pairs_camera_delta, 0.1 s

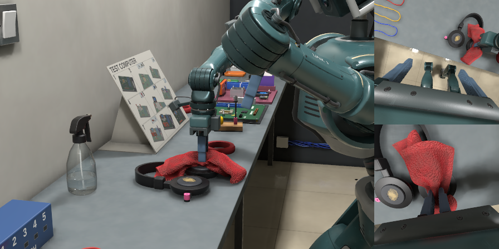R 43 86 1445, 1 97 25, 24 -25 94, 11. L 134 -60 1159, -30 91 29, 17 -25 95, 110. Base. Camera 510, -1 -97 -26

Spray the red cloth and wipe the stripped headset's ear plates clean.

R: position x=+1 y=+3 z=+1 rotation rx=+0.2 ry=+0.1 rz=-0.4 grip=-5 | L: position x=+0 y=+0 z=+0 | base forward=+0 left=+0 turn_left=+0.0
